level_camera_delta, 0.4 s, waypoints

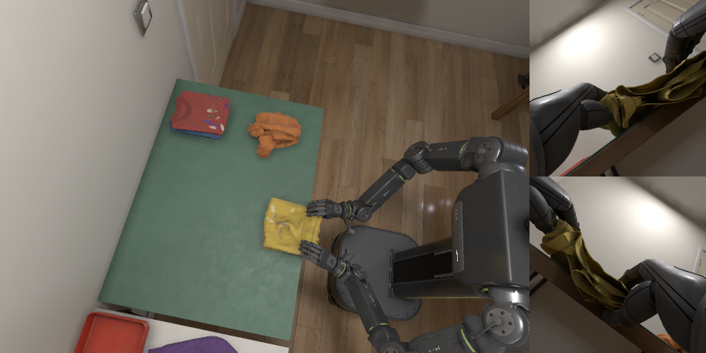R 246 1150 291, -92 39 -6, -39 -92 -2, 26, tips 13 19 104, 17 57 105, 4 58 105, -11 58 102, -23 75 92. L 222 1144 175, -82 39 41, 35 92 -17, 5, tips 14 -56 98, 17 -75 107, 4 -72 105, -10 -75 103, -23 -76 91. Base. Camera 1155, 6 93 36, 100 -7 0

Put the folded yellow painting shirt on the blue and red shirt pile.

R501497500500500500488t500506500i500493500m500492500r500492500l500499500 L500500499500500500495t501493496i500504500m500502500r500500500l500500500
